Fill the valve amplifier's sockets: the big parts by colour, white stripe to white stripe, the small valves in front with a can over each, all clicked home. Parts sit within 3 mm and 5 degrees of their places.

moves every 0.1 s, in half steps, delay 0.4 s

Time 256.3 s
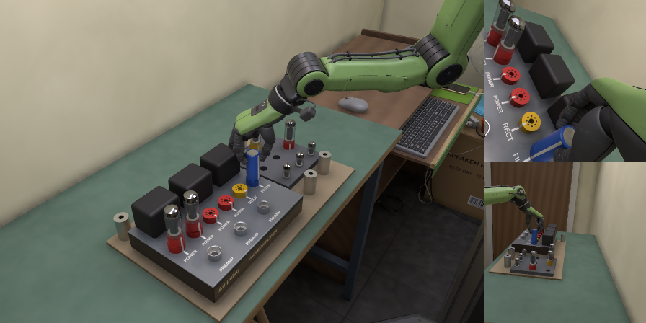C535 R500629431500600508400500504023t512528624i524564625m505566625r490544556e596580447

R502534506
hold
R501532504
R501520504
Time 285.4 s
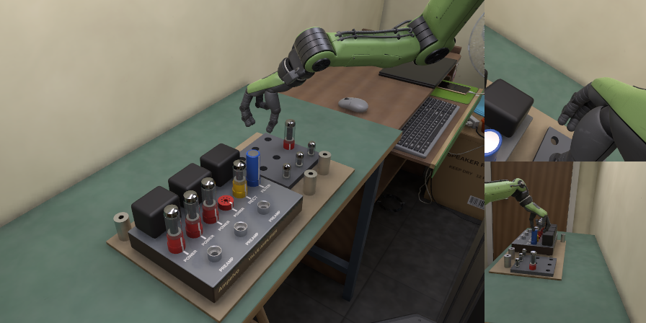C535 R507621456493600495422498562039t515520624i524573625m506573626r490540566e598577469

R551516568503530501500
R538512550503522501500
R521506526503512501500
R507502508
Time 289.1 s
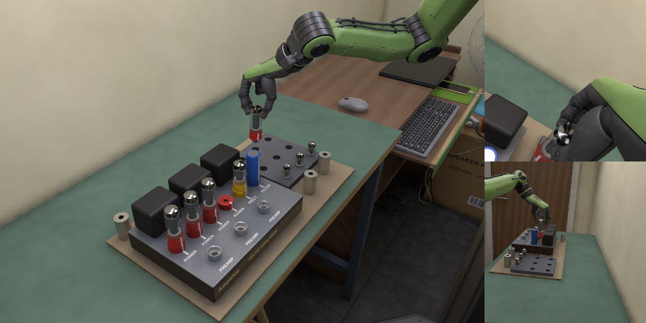C535 R502610451492600497419495559022t515528624i524565625m506564625r490542556e593577468

R468500407497468499500
R479514410499468496500
R492524426500472496500
R500528449500478496500
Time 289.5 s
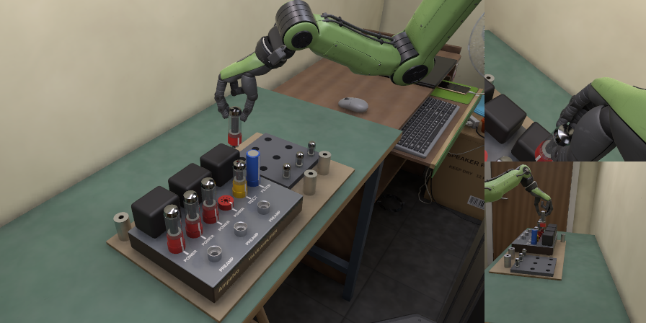C535 R490603434492600494409496541022t515528624i524565625m506564625r490542556e582582452

R503518473501488497500
R503506490t500516495r500501500
hold
hold
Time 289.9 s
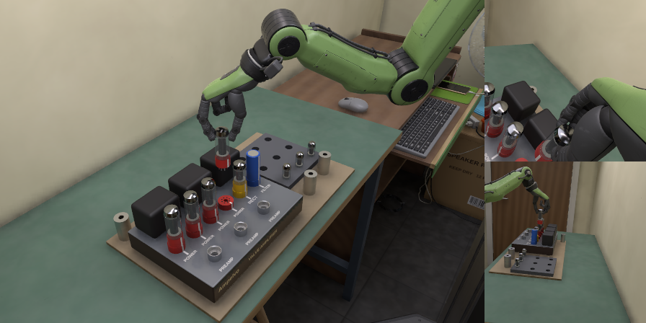C535 R485605416497600491402499519022t515528624i524565625m506564625r490542556e577585436

hold
R500520500500498500500
R503538501501496502500
R503548501501496502500
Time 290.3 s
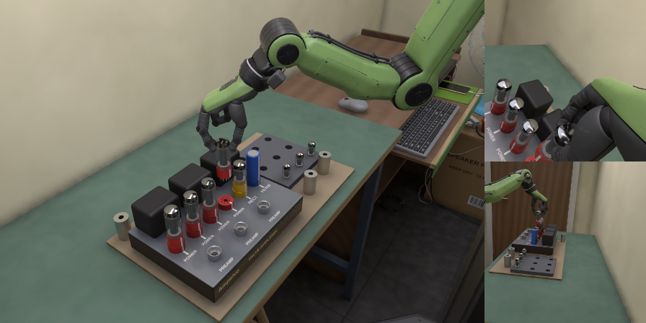C535 R486608412499600492401500514022t515528624i524565625m506564625r490543556e577585433

R501546502
R500538500500498500500
R500528500
R500518500
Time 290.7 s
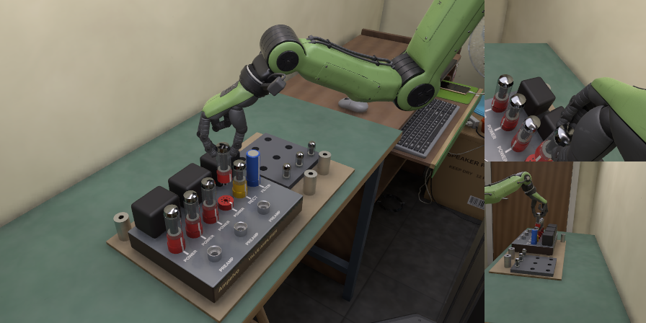C535 R486612412498600492401499512022t515528624i524565625m506564625r490543556e579586433

R502514499
R502512499
R500512500
R499514498498500501500
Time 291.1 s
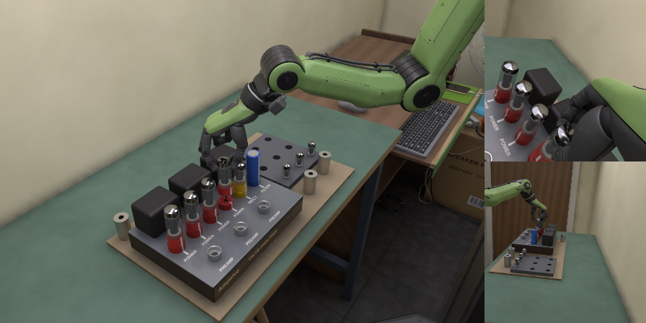C535 R486620413498600492401499511022t515528624i524565625m506564625r490543556e581587433

R499516498
R501510497
hold
hold
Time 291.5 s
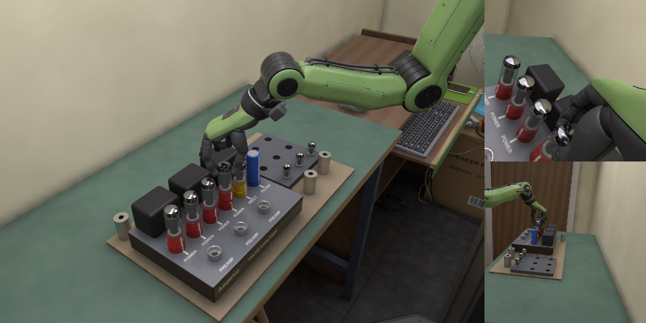C535 R486623413498600492401499511022t515528624i524565625m506564625r490543556e582587433

R500504500500502500500
hold
hold
R501512497500500500500t501520494i499490497m500490496
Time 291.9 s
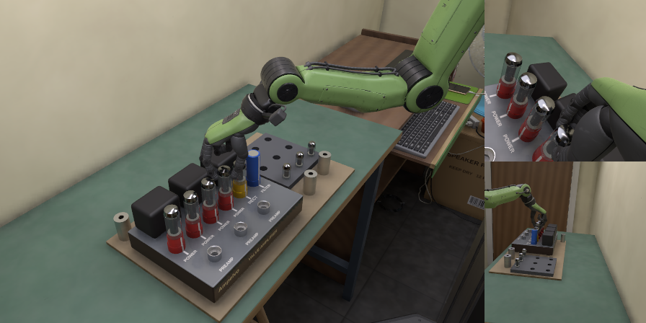C535 R486625412498600491401499511022t515528624i524565625m506564625r490543556e582587433

R501522497500498500500t503530488i498484494m500485493
R503528497t504533487i498483494m500484493
R502534499t504534486i497483494m499484493
R503534501i497484495
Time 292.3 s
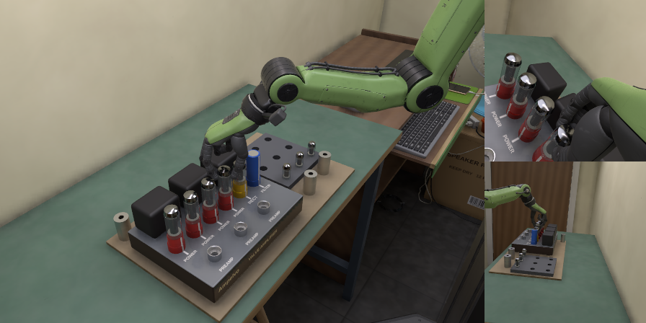C535 R486625412497600491401498511022t514528624i524565625m506564625r490543556e582587433

R501534497m499483493
hold
hold
R501520497
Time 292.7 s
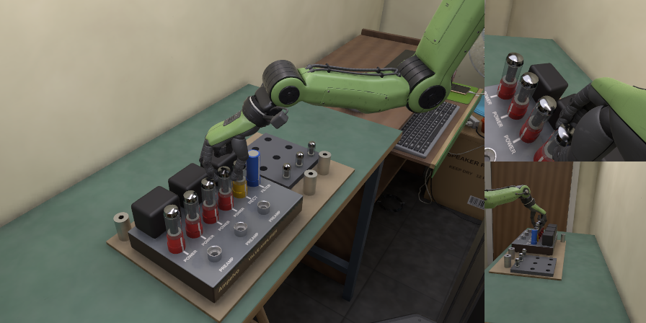C535 R486626412496599491401497510020t514529624i524564625m507564624r490543556e582587433

R501508497
R501500497
R501496497t504526491i498488496m499487495
Rt501509498i499496499m500495499
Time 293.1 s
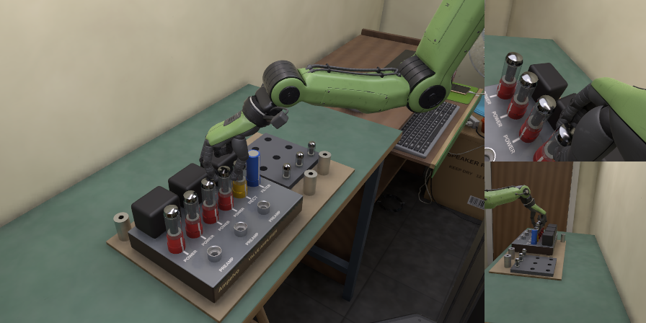C535 R486626412496599490401497510020t513529624i524564625m507564624r490543556e582587432

R501498497500500500500t500499500i500501500m500501500
Rt500498500i500502500m500502500
Rt500497500i500503500m500503500
Rt500496500i500504500m500503500
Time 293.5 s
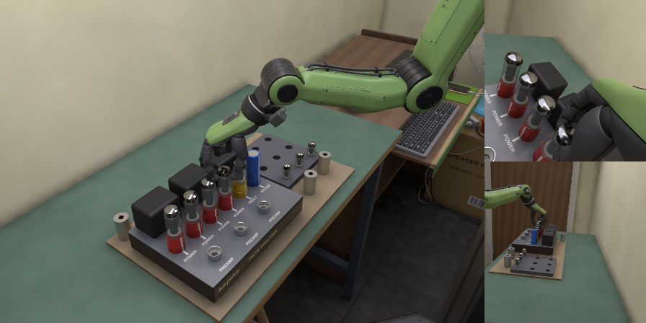C535 R486625412497600491401498511021t514529624i523565625m506565625r490543556e583587433

R501496497t501493500i500506500m500506499r500498504
R500480500t501495500m500506499r500499505
R501462502500502500500m500504500r500499505
R505442513501506502500t501499500r500499506
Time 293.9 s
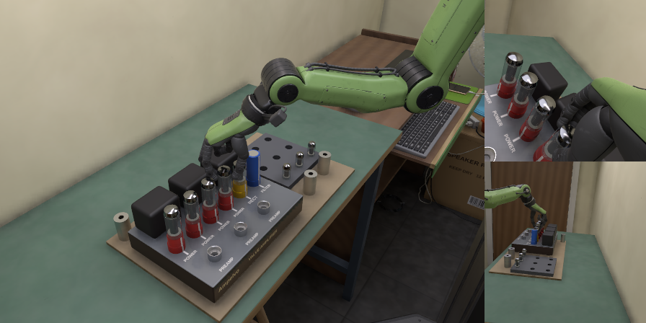C535 R486625412497600491401498511027t513526624i523568625m506568626r490543556e583587433

R513434529501510504500t501503500i500496500m500497500r500498506
R527458554505512502500i500498500m500499500
R538494573508516499500t501514498i500493499m500494499r500499500
R545520581508516499500t500503500i500498500m500499500r500500501
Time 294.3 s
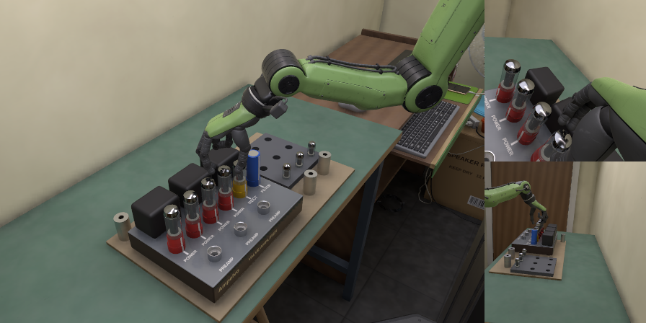C535 R486619412497600491401498512038t514521624i523573625m506574625r490542561e582587433

R546530579508514499500t501514497i499492498m500492498r500500498
R549538574508510499500t500495501i500501500m500500501r500500501
R550546567508506499500
R558552553506504498500i501504501
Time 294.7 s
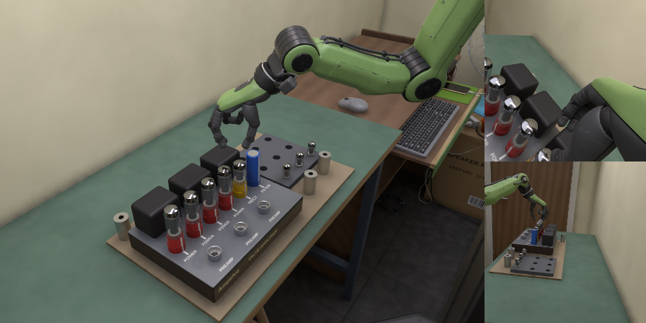C535 R492613425495600495402496522027t515528623i523569625m506570625r490540565e585586443

R565556542501502497500m500501500
R568558532500500496500
R565556527500498496500
R555546520499496496500
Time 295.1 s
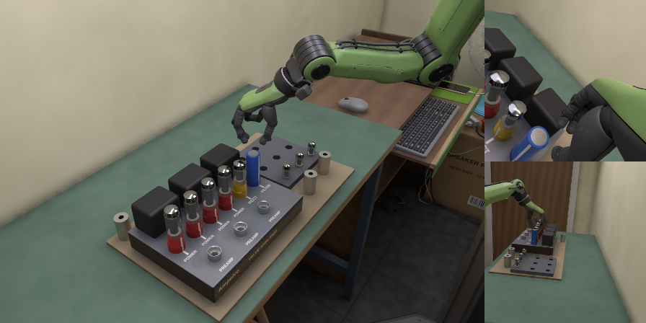C535 R503622440496600501404496528027t515527624i523568625m506569625r490540566e597583457

R542534514
R522518507
R507506502
hold
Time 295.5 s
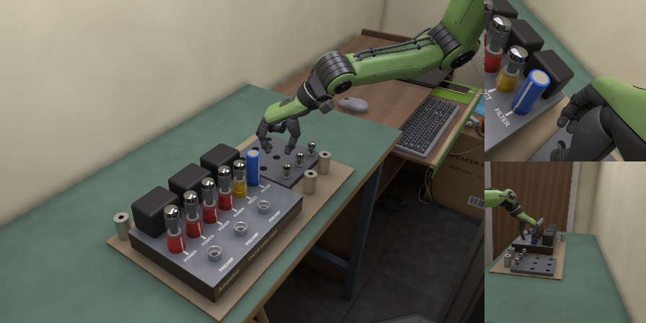C535 R517634447499600501404498527030t515525624i524569625m506569625r490540566e610579466

hold
R500516500500498500500
R502534499500496500500
R500540500499496498500t500505500i500498500m500498500r500500499
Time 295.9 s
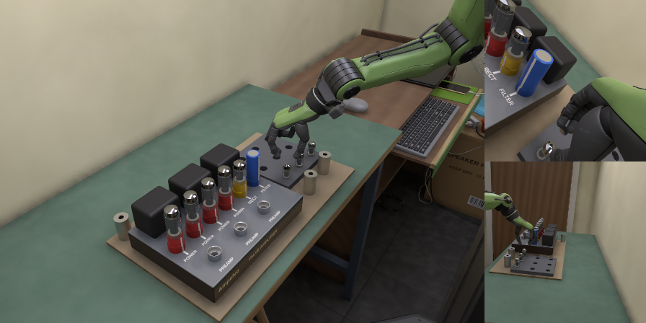C535 R522637448499600500404499526030t515525624i524569625m506569625r490540566e615577468

R500536500500496500500t500503500i500497500m500497500r500501500
R500530500500496500500t500505500i500496500m500495500
R500522500t500504500i500496500m500495500r500500501
R500512500i500496500m500495500
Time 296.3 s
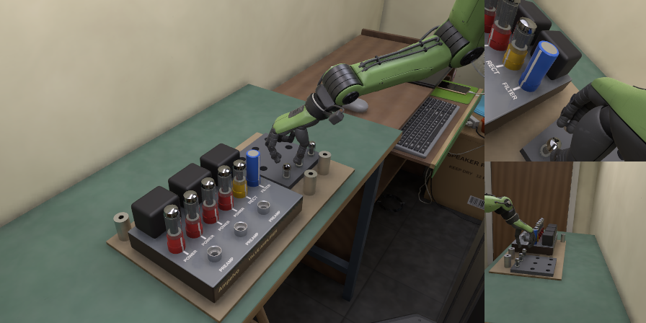C535 R522642448500600500403500524030t515525624i524569625m506569625r490540566e615577466

Rt500503500i500496500m500495500
Rt500503500i500495500m500495500
Rt500499500i500495500m500499500
Ri500497500
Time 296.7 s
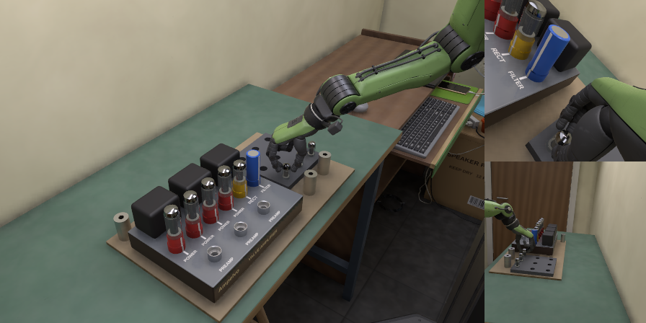C535 R522648448500600500403500522019t515530624i524565625m506564625r490540566e614579464

Rt500506498i499499499m500497498r500500499
Rt501512497i499498499m500495498r500500497
Rt501509498i499499499m500496499
Rt501508498i499497499r500500497
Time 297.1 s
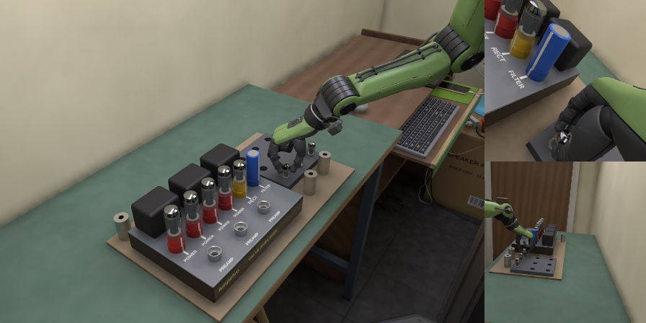C535 R522648448500600500403500522016t515530625i524560626m506561626r490540567e614579463

Rt501508498i499496499m499495498r500500497
R499496498r500500497
R500476494502498499500t501509498r500500497
R501456485503496501500m500495498r500500497
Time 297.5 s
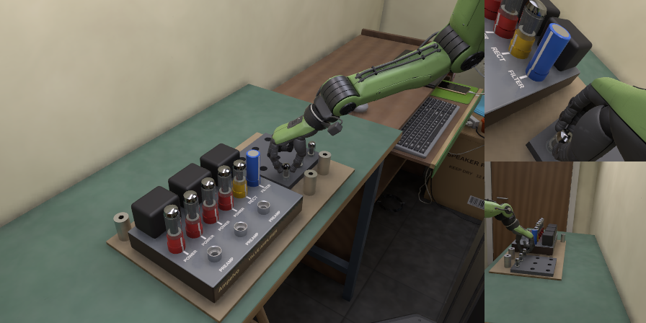C535 R522648448500600500403500522014t515532624i524561625m507561625r490540564e614579463

R503446456503490501500
R502444425502482499500i500495498r500501497
R493450407500478500500t500509497
R482458400498478501500
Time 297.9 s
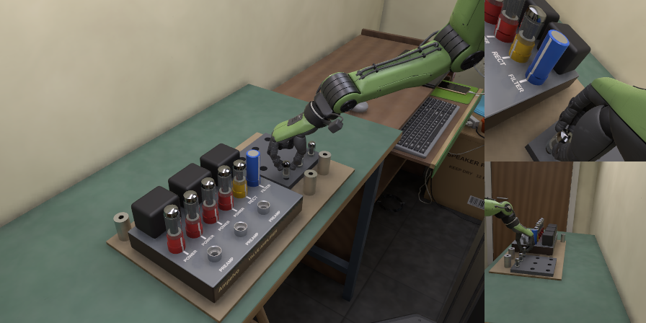C535 R521645448500600501402500522014t515532624i523561625m506560625r490540560e614579464

R466470402498478501500t500510497r500501499
R451480407497480499500i499496499m500494498
R440488409497480499500t501510497r500501499
R435490411497480499500r499501499
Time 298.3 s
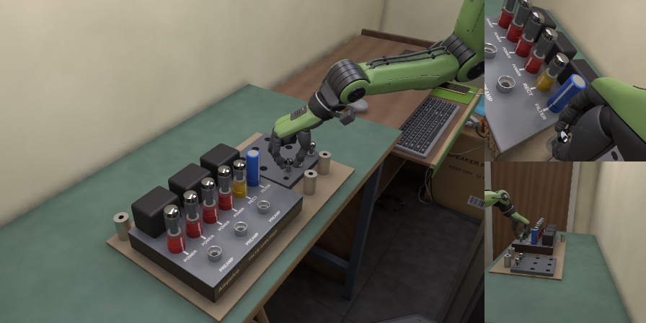C535 R521633432499600501400499509013t515532624i524560625m506560625r490541557e615582457

R433492412498480501500
R432494414498480501500
R432496414498480501500t501512496i499495498
R434496414498478501500t501512497m499493497
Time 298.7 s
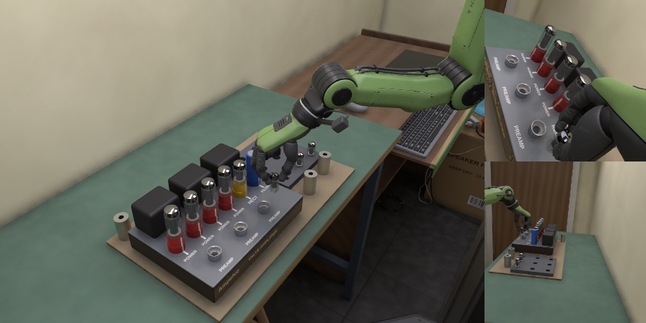C535 R510629412500600500400500493013t515532624i524560625m506560625r490542556e606588438

R436496413498478501500
R440498418500478500500
R451504431503480501500
R464508449503484501500
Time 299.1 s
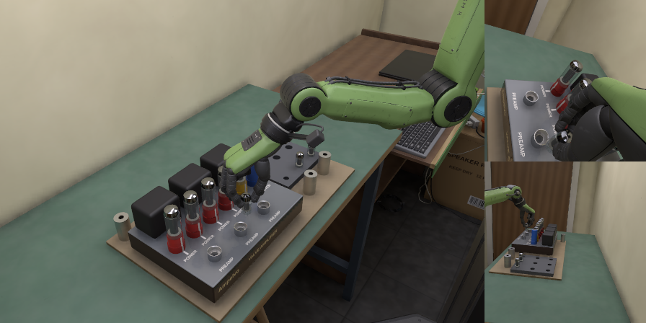C535 R495628394500600498402500478013t515533624i524560625m506560625r489543556e591589421

R483506472
R495500491500498500500
hold
hold
